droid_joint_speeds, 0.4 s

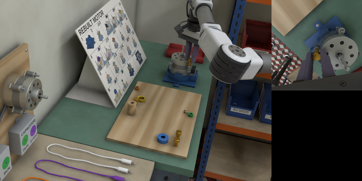R joints -47 98 75 124 75 98 42, 607 -106 113, 0 0 -100, 85 -52 0, 17. Torso joints 588. Camera 635 1193 737, 11 -84 -53, -98 -18 8

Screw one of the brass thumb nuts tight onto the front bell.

[-0.01, 0.04, 0.01, 0.00, -0.02, -0.03, 0.93, 0.89, -0.003]
